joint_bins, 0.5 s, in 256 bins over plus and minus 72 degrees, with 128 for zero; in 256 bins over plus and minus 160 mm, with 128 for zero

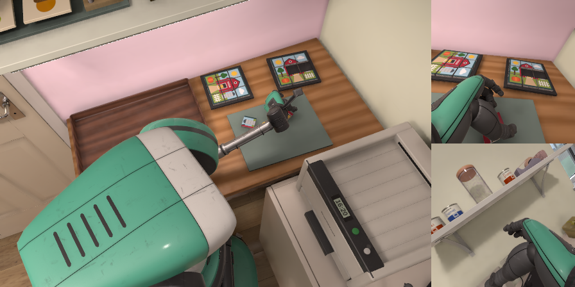R joints 13 9 3 134 26 -52 66, 518 -149 379, 60 79 -15, 79 -56 26, 96, tips 15 -12 123, 21 106 124, 4 106 125, -13 107 122, -28 104 102. L joints -7 13 25 112 -30 -79 116, 375 571 54, 59 35 -73, 53 -85 2, 42, tips 15 -8 124, 15 -85 125, 7 -44 74, -10 -41 65, -21 -39 59. Torso joints 325. Base. Camera 152 -181 1096, -4 50 -87, 100 -4 -7

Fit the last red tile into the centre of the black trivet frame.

128 128 128 128 128 128 128 255 128 128 128 128 128 128 128 128 128 128 128 128 128 128 128 117 129 114 137 117 112 150 109 128 128 128 128 128 128 128 128 128 128 128 128 128 128 128 128 128 128 128
